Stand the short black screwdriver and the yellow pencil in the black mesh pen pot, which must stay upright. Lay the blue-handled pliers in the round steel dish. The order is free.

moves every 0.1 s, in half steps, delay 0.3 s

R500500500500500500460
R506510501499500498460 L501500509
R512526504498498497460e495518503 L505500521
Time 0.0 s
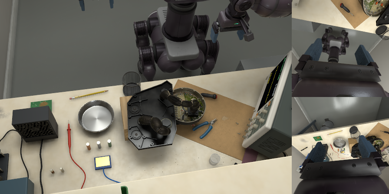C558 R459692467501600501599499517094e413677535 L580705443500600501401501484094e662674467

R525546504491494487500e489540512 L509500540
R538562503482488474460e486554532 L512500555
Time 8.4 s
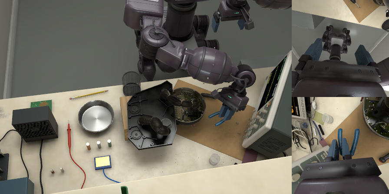C558 R580744380473583452444527578012e512700434 L583705456500600501401501484094e667673470

R416436471501486512500
R401450477501486512500 L499500496500500500460
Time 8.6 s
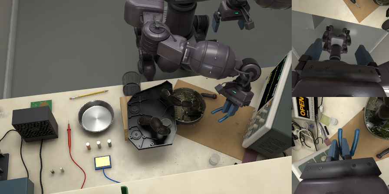C558 R577736379473583452442526577012e510694435 L582705456501600501401501484094e667672470

R394462491500486510500 L500494486503498498460
R389472502501484509500 L501490470508496494460
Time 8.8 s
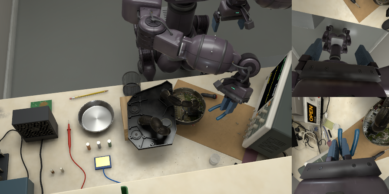C558 R568726375472582450436523574012e503690435 L583705456500600501401501484094e667673470

R385486507502484510500e395482527 L505490455522492487500e469488487
R386496511502486510500e396484533 L508492445536486478500e452470487
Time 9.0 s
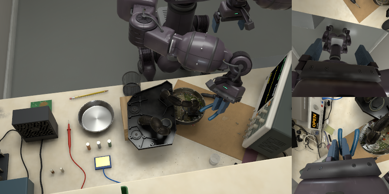C558 R557722374471581449432520570012e494688436 L583705455501600501401501483094e666673470

R389502516501486509500e398490539 L509490443541484474465e439458489
R387504520503484508500e400494545 L508492441543482475500e430460488
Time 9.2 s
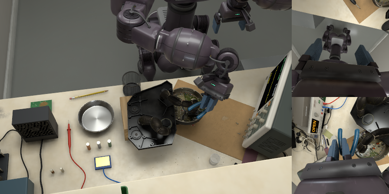C558 R545720374472580447427517566012e482686439 L583704451505600508402506481080e664672469

R387512520504484509500e402498551 L509498435544480476500e423472483
R391518518504484509500e408500554 L509506425541476479500e416484481
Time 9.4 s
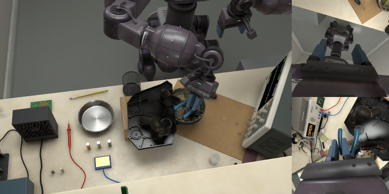C558 R533720376472579446423515562012e471685443 L584703445513596524404518477054e658668467

R398522518504486509500e418502554 L508518424532470483500e416486485
R402522517503488508500e425500557 L507526427524464486500e415484491
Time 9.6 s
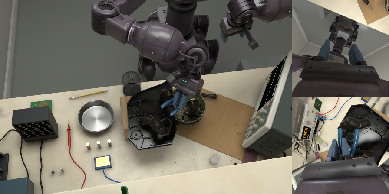C558 R521721379473579445419511557012e461684448 L585702438519590540408530474054e650665466

R403528519503486508500 L509548435513458491500e439502489
R399538517505486507500 L510578444502452499500e483532483
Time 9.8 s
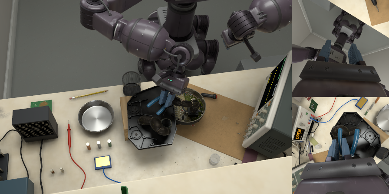C558 R513723380473579445416509554012e452685454 L586703432520584551412538472045e641663464

R398548515505486507500 L511608463490452507500e534544486
R403550514503488505500 L510616486479454512500e567532497
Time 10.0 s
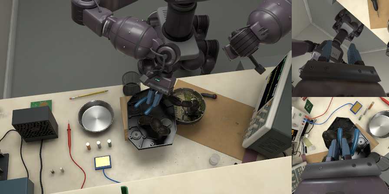C558 R503725382473579444414506550012e445685460 L586706425516579560418544463045e633663463

R404554516502492503500 L505610507471456515500e583516510
R405560515501496502500 L503606515469458515500e584508519
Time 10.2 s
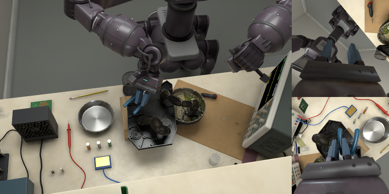C558 R489731384475579444410502544013e438685467 L587719418501580560428543445045e636668461

R409570512 L504608517468458513500e578510521
R413574512 L501604516469456512500e568510521
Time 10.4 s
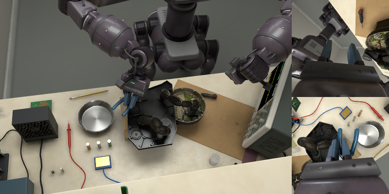C558 R482735385475579444409501542013e433686473 L588727418492584554434536434045e644670462

R420570512 L498598518468456510500e551506518
R430570512 L494600516469456507500e534510510
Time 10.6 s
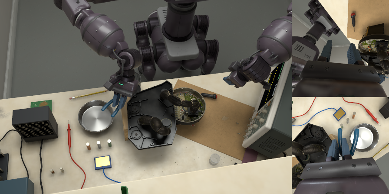C558 R469744387475579444409500541013e429687478 L588742420478589539446523419045e652671464

R453560506 L488598511477464506500e513524498
R476544504 L482594510489476505500e495536486
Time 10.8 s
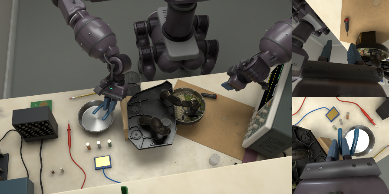C558 R461751388475579444409500541013e427687481 L588752423470592525460511409045e658672466

R494520502 L481572511497488502500
R498508501 L486548508
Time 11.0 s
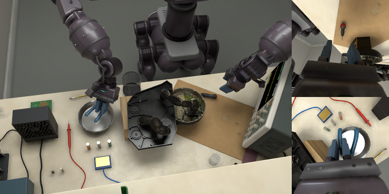C558 R455758389475579444409500541013e426688482 L587762424466593512473502404045e660674466

L491522501
L496510501
